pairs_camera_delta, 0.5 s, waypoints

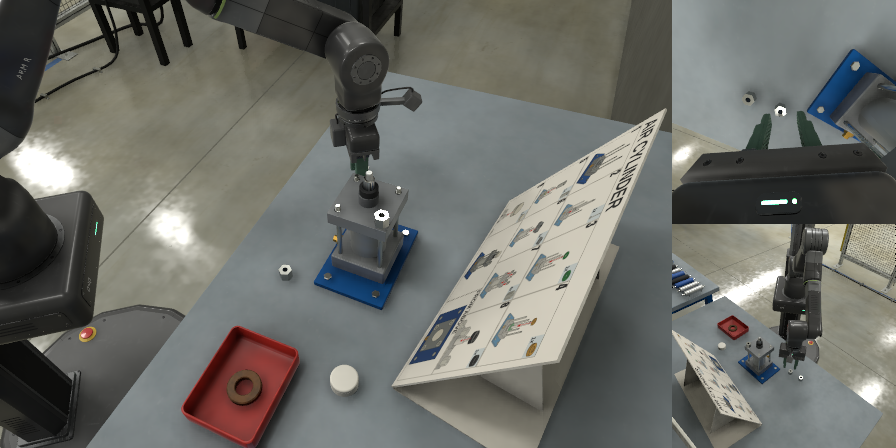R 41 -93 868, 4 66 75, 17 74 -65, 36. Base. Camera 660, -4 -65 -76

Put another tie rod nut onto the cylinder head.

position x=-5 y=+6 z=+16 rotation rx=-0.2 ry=-3.0 rz=-3.4 | base forward=+0 left=+0 turn_left=+0.0
